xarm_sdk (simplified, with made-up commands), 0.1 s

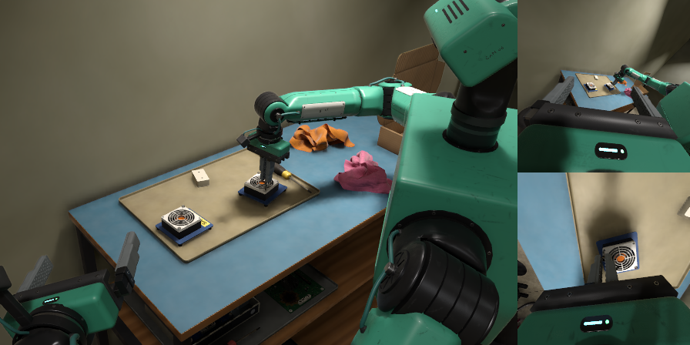R 479 -391 97, 0 0 -100, 94 -34 0, 7. L 499 350 415, 35 -93 -7, -88 -35 33, 110. Base. Camera 163 742 853, 24 -81 -53, -95 -32 5
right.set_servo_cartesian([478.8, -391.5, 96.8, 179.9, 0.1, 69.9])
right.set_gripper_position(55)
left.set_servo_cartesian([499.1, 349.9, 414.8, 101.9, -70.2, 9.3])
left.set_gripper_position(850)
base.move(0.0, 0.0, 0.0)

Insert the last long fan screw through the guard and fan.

right.set_servo_cartesian([479.5, -391.4, 94.9, 178.4, 0.4, 69.9])
right.set_gripper_position(0)
left.set_servo_cartesian([499.0, 349.9, 414.9, 101.9, -70.3, 9.3])
base.move(-0.1, -0.2, 0.0)
